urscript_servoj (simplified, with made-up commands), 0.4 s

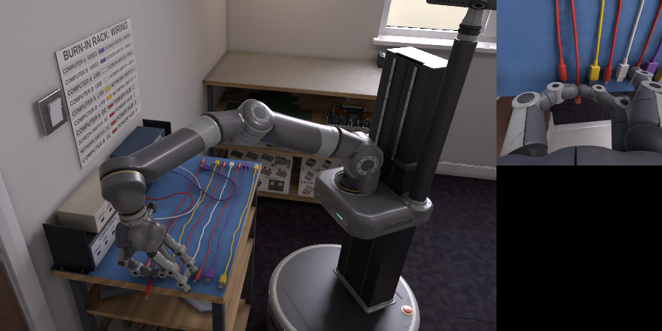R joints 12 64 59 49 -79 110 -154, 744 140 13, -12 7 -99, -83 53 14, 0, tips 0 -14 158, 30 95 176, 0 6 161, -30 94 176. Torso joints 535. Base. Camera 811 855 756, -34 -78 -52, -92 38 3
servoj([0.2100, 1.1219, 1.0298, 0.8617, -1.3836, 1.9153, -2.6957])
rq_move(255)
set_thumb([0.000, -0.014, 0.158])
set_index([0.030, 0.095, 0.176])
set_middle([0.000, 0.006, 0.161])
set_ring([-0.030, 0.094, 0.176])
set_torso([0.535])
set_base([0.000, 0.000, 0.0000])

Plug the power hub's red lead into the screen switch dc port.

servoj([0.2070, 1.1253, 1.0300, 0.8611, -1.3830, 1.9063, -2.6881])
set_thumb([0.000, -0.010, 0.156])
set_index([0.030, 0.102, 0.173])
set_middle([0.000, 0.000, 0.157])
set_ring([-0.030, 0.101, 0.173])
set_base([0.000, 0.000, -0.0002])
